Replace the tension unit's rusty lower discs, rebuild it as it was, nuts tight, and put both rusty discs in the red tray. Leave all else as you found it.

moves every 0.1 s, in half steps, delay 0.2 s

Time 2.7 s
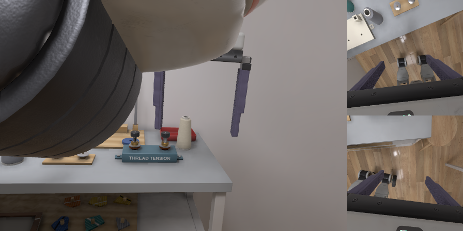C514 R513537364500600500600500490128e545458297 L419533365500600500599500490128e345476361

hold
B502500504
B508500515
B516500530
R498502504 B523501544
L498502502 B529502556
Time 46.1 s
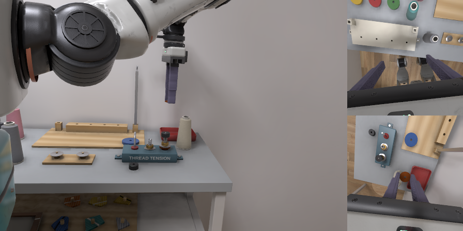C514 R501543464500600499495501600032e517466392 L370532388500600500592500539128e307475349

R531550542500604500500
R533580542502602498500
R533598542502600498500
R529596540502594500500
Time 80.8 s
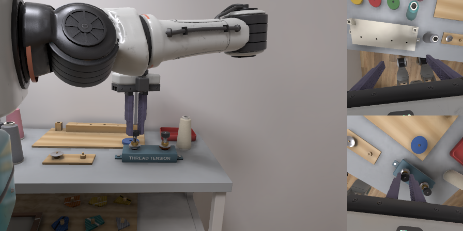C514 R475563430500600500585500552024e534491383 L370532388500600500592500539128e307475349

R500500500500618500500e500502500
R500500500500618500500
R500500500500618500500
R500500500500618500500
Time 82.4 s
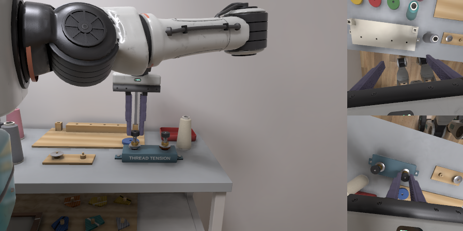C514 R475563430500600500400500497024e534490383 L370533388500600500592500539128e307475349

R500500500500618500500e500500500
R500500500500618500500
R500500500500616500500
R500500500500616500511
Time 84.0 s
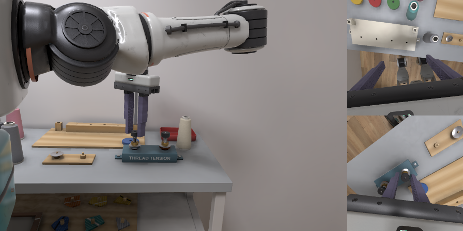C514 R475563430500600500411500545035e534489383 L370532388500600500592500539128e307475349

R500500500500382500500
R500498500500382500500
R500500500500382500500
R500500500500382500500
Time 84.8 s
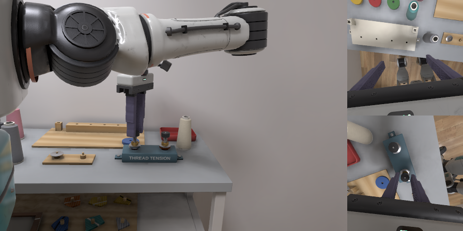C514 R475563430500600500487500401035e534491383 L370532388500600500592500539128e307475349

R500500500500382500500
R500500500500382500500
R500500500498382500500
R500500500498382500500
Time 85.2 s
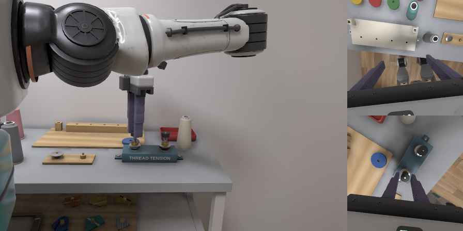C514 R475563430500600500569500428035e534491383 L370532388500600500592500539128e307475349

R500500500500382500500e502508500
R500500500500384500478
R500500500500384500500
R500500500500390500500
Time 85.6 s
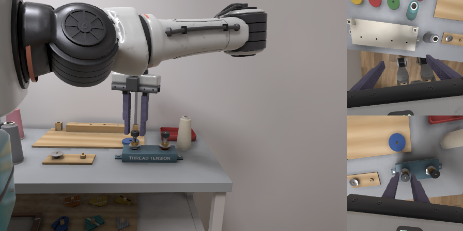C514 R475563430500600500600500509035e534492384 L370532388500600500592500539128e307475349

R500500500500432500500
R500500500500476500500
hold
hold
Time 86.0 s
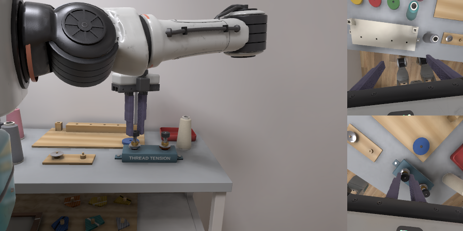C514 R475563430500600500575500566025e534491383 L370532388500600500592500539128e307475349

hold
hold
R500500500500550500500
R500500500500600500500
R500500500500616500500e500504500
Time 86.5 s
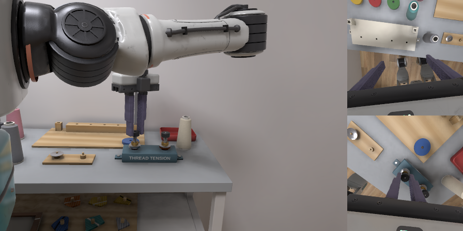C514 R475563430500600500578500563025e534491383 L370532388500600500592500539128e307475349

R500500500500618500500
R500500500500618500500
R500500500500618500500
R500500500500618500500
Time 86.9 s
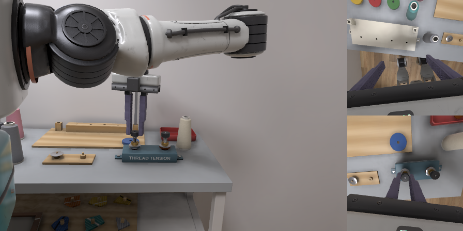C514 R475563430500600500595500469025e534491383 L370532388500600500592500539128e307476349

R500500500500618500500e500502500
R500500500500618500500
R500500500500616500500
R500500500500616500500
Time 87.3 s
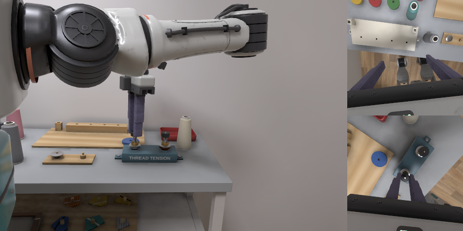C514 R475563430500600500535500406025e534491383 L370532388500600500592500539128e307476349

R500500500500618500500e500500500
R500500500500618500500
R500500500500618500500
R500500500500618500500e498500502
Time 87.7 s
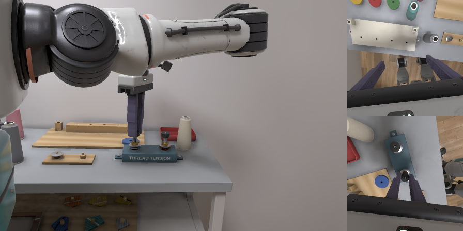C514 R475563430500600500449500414025e534491383 L370532388500600500592500539128e307475349

R500500500500618500500
R500500500500618500500
R500500500500618500500
R500500500500618500500
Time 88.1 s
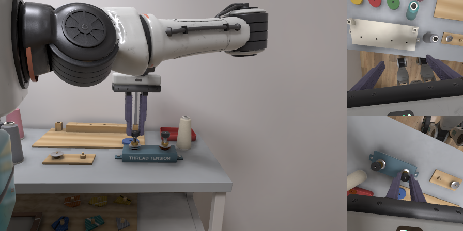C514 R475563430500600500401500486025e534490383 L370532388500600500592500539128e307475349

R500500500500618500500e498500502
R500500500500618500500
R500500500500618500500
R500500500500618500500
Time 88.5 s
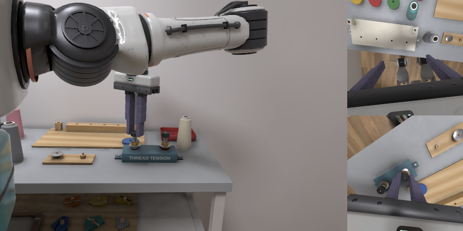C514 R475563430500600500428500569025e534490383 L370533388500600500592500539128e307475349

R500500500500618500510e500500500
R500500500500616500500
R500500500500602500500
R500500500500522500500
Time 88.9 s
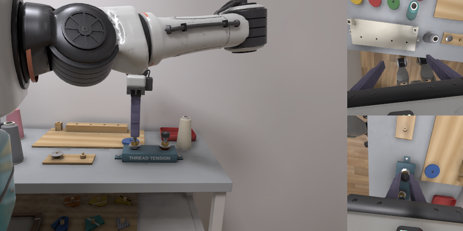C514 R475563430500600500508500600025e534489383 L370533388500600500592500539128e307476349

R500500500500436500500
R500500500500398500500
R500500500500392500500e502508500
R500500500500390500500
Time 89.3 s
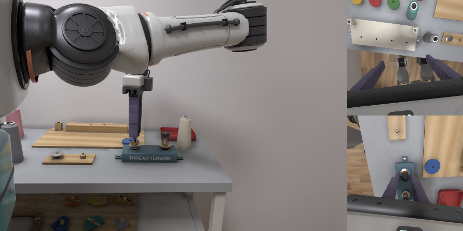C514 R475563430500600500494500600035e534488383 L370532388500600500592500539128e307476349

R500500500500390500500
R500500500500390500500
R500500500500390500500
R500500500500392500500e502508500
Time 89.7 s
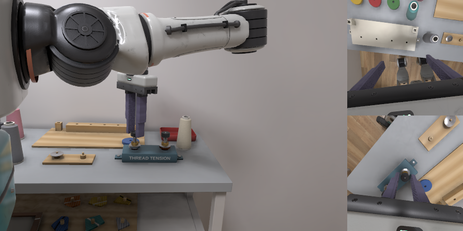C514 R475563430500600500416500554035e534489383 L370532388500600500592500539128e307476349

R500500500500392500500
R500502500500392500500
R500500500500390500500
R500500500500390500500
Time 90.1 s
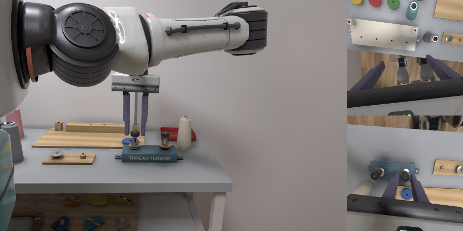C514 R475563430500600500403500475035e534490383 L370532388500600500592500539128e307475349

R500500500500392500500
R500500500500392500500e502508500
R500500500498390500500
R500500500498390500500
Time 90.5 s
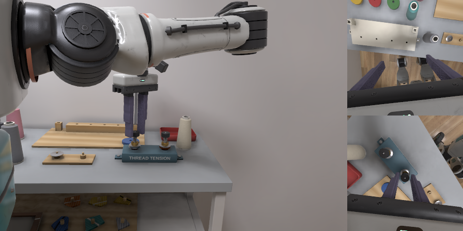C514 R475563430500600501454501411035e534491383 L370532388500600500592500539128e307475349

R500500500500392500500
R500500500500392500500
R500500500500390500500e502510500
R500500500500390500500
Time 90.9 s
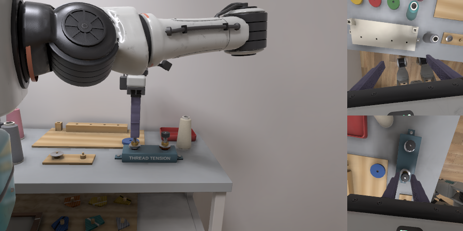C514 R475563430500600500534500406035e534490383 L370532388500600500592500539128e307475349

R500500500498392500500
R500498500500392500500
R500500500500390500478
R500502500500390500500
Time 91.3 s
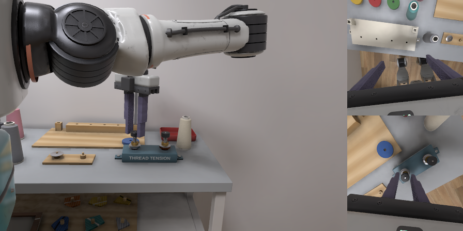C514 R475563430500600500588500453035e534491384 L370532388500600500592500539128e307475349

R500500500500406500500
R500500500500486500500
R500500500500568500500
R500500500500606500500e500502500
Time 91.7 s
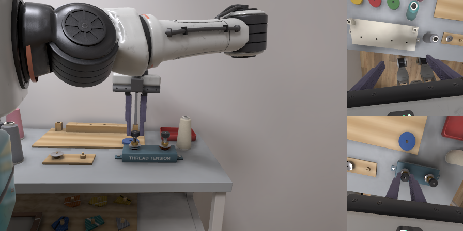C514 R475563430500600500598500520025e534491383 L370532388500600500592500539128e307475349

R500500500500612500500
R500500500500612500500
R500500500500612500500
R500500500500612500500e500502500
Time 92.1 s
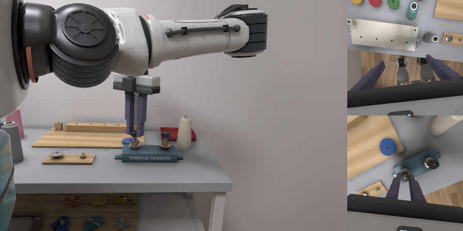C514 R475563430500600500584500446025e534491383 L370532388500600500592500539128e307476349

R500500500500612500500
R500500500500614500500
R500500500500614500500
R500500500500612500500e500500500
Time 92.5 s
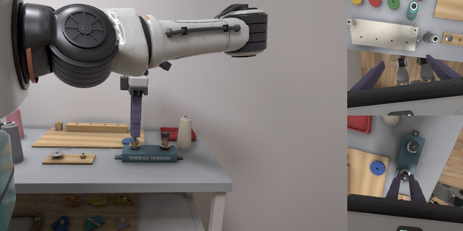C514 R475563430500600500503500400025e534491383 L370532388500600500592500539128e307476349

R500500500500612500500
R500500500500612500500
R500500500500612500500e500500500
R500500500500612500500
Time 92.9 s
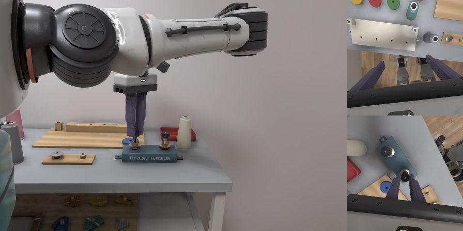C514 R475563430500600500427500432025e534490383 L370532388500600500592500539128e307476349

R500500500500612500500
R500500500500612500500
R500500500500612500500e498500502
R500500500500614500500
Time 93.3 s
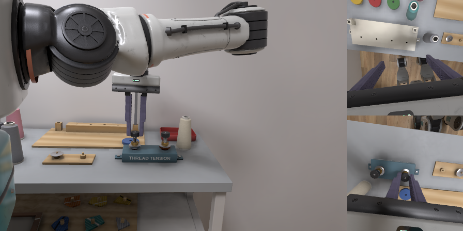C514 R475563430500600500400500500025e534490383 L370532388500600500592500539128e307476349

R500500500500614500500
R500500500500614500500
R500500500500606500500e498500502
R500500500500568500500
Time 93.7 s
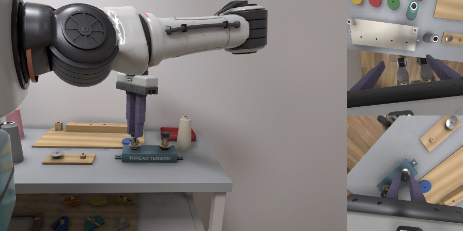C514 R475563430500600500442500582025e534489383 L370532388500600500592500539128e307476349

hold
hold
hold
R500500500500502500515
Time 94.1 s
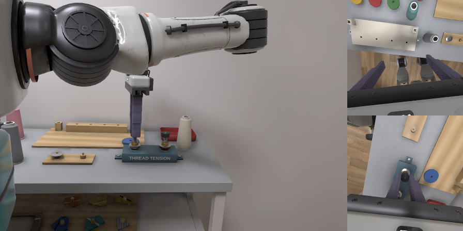C514 R475563430500600500468500595024e534490383 L370532388500600500592500539128e307475349

hold
hold
hold
R504490500500504500500
R508474501500510500500
